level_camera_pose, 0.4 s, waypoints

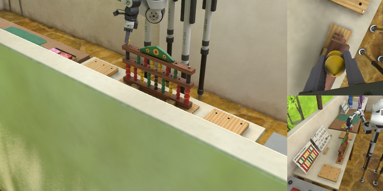R -93 851 1792, -17 98 2, 7 -1 100, 28. Base. Camera 1139, 0 57 82, 100 0 0
R477713698483598502507499600028 B500500500

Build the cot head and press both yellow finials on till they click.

R477717698483598502507500600000
